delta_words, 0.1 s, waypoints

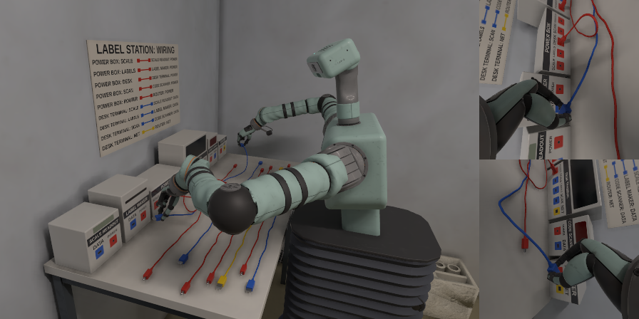R 32 465 1530, -14 90 42, -94 0 -34, 5, tips 13 27 104, 13 52 105, 6 37 53. L -217 482 822, -36 90 -24, 55 0 -83, 6, tips 13 -25 104, 13 -51 106, 6 -37 55. Base. Camera 574, 1 34 94, 100 -4 0

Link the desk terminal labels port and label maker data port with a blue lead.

R left 40 near 70 ccw 17 close 5t501510497i502492498m500500500 L left 10 up 16 cw 16 close 6t500494499i501506499m500500500 B501501500
